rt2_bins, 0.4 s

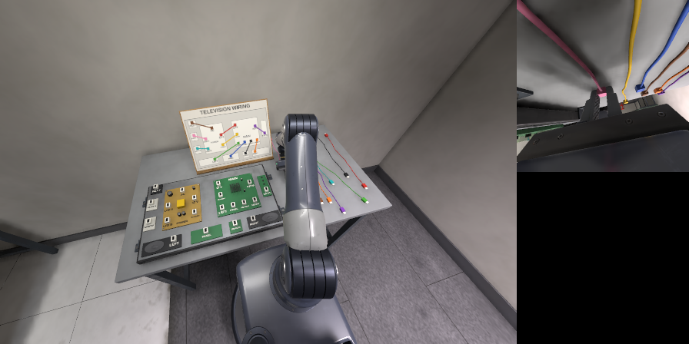R 459 -155 16, -71 1 -70, -2 -100 0, 16. Base. Head -15 51. Camera 15 133 722, 61 -16 -78, -26 -97 0

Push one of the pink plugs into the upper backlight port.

0 129 129 138 128 128 128 254 128 128 128 128 128
